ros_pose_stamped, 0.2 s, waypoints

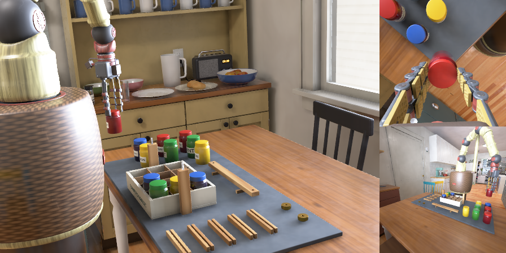R 246 486 233, 0 -1 -100, -56 -83 0, 48. Camera 224 -1235 608, 17 95 -26, 98 -20 -7
pose: {position: {x: 0.2455, y: 0.4856, z: 0.2331}, orientation: {x: 0.956, y: -0.292, z: 0.001, w: 0.003}}
gripper: {position: 0.0484}

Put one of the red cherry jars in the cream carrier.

pose: {position: {x: 0.2848, y: 0.3758, z: 0.2931}, orientation: {x: 0.956, y: -0.293, z: 0.004, w: 0.003}}
gripper: {position: 0.0456}
